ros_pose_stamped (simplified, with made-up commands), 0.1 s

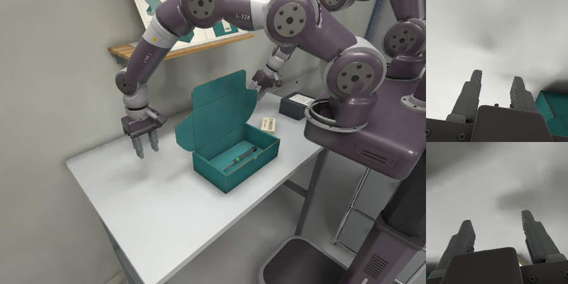R 534 -112 984, 35 29 -89, -12 -93 -35, 64. L 473 464 1013, -1 0 -100, 1 -100 0, 40. Base. Camera -114 715 1466, 61 -54 -58, -67 -74 -2
right_pose: {position: {x: 0.5336, y: -0.1116, z: 0.9844}, orientation: {x: -0.969, y: 0.088, z: -0.164, w: 0.165}}
right_gripper: {position: 0.0644}
left_pose: {position: {x: 0.4728, y: 0.4641, z: 1.0132}, orientation: {x: 1.000, y: 0.007, z: -0.007, w: 0.000}}
left_gripper: {position: 0.0404}
base: {forward: 0.0000, left: 0.0000, turn_left: 0.000}

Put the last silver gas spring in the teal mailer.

right_pose: {position: {x: 0.5784, y: -0.1309, z: 0.9760}, orientation: {x: -0.963, y: -0.025, z: -0.213, w: 0.162}}
left_pose: {position: {x: 0.4729, y: 0.4639, z: 1.0131}, orientation: {x: 1.000, y: 0.007, z: -0.007, w: 0.000}}
base: {forward: -0.0002, left: 0.0002, turn_left: 0.000}
